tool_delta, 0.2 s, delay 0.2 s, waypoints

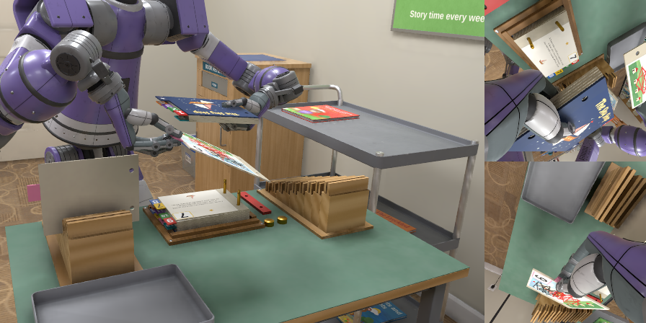R -117 252 895, 93 24 29, -23 97 -7, 0, tips 16 40 125, 19 53 126, 4 53 124, -12 46 120. L -32 269 1224, -78 -28 -56, 23 -96 16, 12, tips 16 -34 124, 21 -62 125, 4 -62 125, -12 -59 122. Base. Camera 538, 1 31 95, 100 -4 0

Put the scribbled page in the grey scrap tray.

R500499500500500500500t503522491i501486494m501494497r500500500 L500500500499500500488t498473488i499516494m500508497r500505498 B498487504
